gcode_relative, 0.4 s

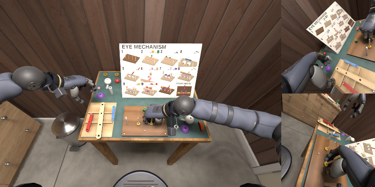R 394 -54 889, 0 0 -100, 35 94 -1, 14, tips 14 32 124, 23 62 125, 7 60 125, -10 43 56, -22 41 51. L 466 241 1018, 0 -8 -100, -83 55 -4, 51, tips 15 -14 124, 24 -80 125, 7 -80 125, -10 -40 66, -21 -39 60. Base. Head 0 52. Camera 125 0 1472, 61 0 -79, 0 -100 0

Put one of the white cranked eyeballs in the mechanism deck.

T1 G91 G1 X-0.2 Y-3.2 Z58.4 A0.0 B0.0 C0.0 S23.9
T1 M100 (thumb) 0.1 -3.5 0.0
T1 M100 (index) 0.0 2.4 1.0
T1 M100 (middle) 0.0 5.3 -0.1
T1 M100 (ring) 0.2 -2.4 7.7
T1 M100 (little) 0.0 -1.2 4.1
T2 G91 G1 X81.6 Y-10.9 Z-31.0 A-4.2 B1.8 C27.4 S51.4
